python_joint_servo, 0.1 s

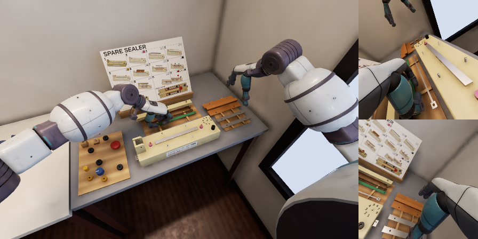R joints 16 53 14 119 46 -83 23, 584 -511 1021, 0 0 -100, 99 -15 0, 119, tips 21 -14 152, 30 130 154, 6 130 155. L joints 81 17 -83 78 89 -53 -38, 681 -160 852, -2 0 -100, 0 100 0, 9, tips 24 -37 133, 26 -79 135, 9 -54 93. Torso joints 524. Base. Head -24 48. Camera 154 -32 1496, 61 -27 -75, -41 -91 0
right.servo_j([0.284, 0.933, 0.243, 2.074, 0.796, -1.448, 0.404])
right.gripper.move(0.119)
right.move_thumb(0.021, -0.014, 0.152)
right.move_index(0.030, 0.130, 0.154)
right.move_middle(0.006, 0.130, 0.155)
left.servo_j([1.408, 0.304, -1.455, 1.362, 1.551, -0.923, -0.659])
left.gripper.move(0.009)
left.move_thumb(0.024, -0.037, 0.133)
left.move_index(0.026, -0.079, 0.135)
left.move_middle(0.009, -0.054, 0.093)
torso.move(0.524)
base.move(0.000, 0.000, 0.000)
head.move(-0.419, 0.845)

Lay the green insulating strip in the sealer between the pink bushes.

left.servo_j([1.388, 0.297, -1.456, 1.342, 1.543, -0.910, -0.678])
left.gripper.move(0.007)
left.move_thumb(0.024, -0.038, 0.133)
left.move_index(0.026, -0.079, 0.134)
left.move_middle(0.009, -0.055, 0.093)
